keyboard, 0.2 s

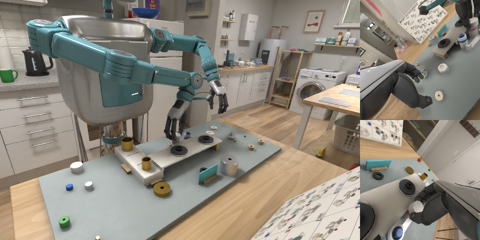R 2 349 677, -1 100 -2, -60 -3 -80, 29, tips 16 23 125, 24 66 126, 6 68 126. L 193 314 908, 1 100 -1, -51 2 86, 52, tips 15 -13 124, 24 -80 125, 6 -80 126. Base. Camera 436, 2 39 92, 100 -5 0

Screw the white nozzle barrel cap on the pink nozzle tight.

R> r1 x13 thumb -1 -14 3 index 1 7 2 middle 0 7 3
